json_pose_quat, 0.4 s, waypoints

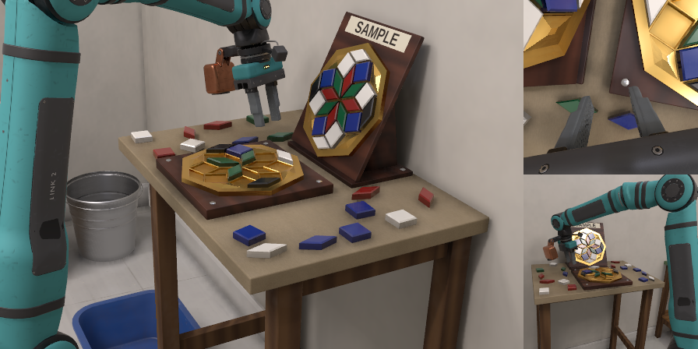R 653 294 69, 10 -25 -96, -93 -37 0, 43. Camera -67 -995 579, 44 80 -40, 88 -48 1
{"arm": {"position": [0.653, 0.294, 0.069], "rotation": [0.078, 0.821, -0.554, 0.111], "gripper": 0.043}}

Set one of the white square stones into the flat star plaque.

{"arm": {"position": [0.777, 0.358, 0.066], "rotation": [0.055, 0.923, -0.351, 0.144]}}
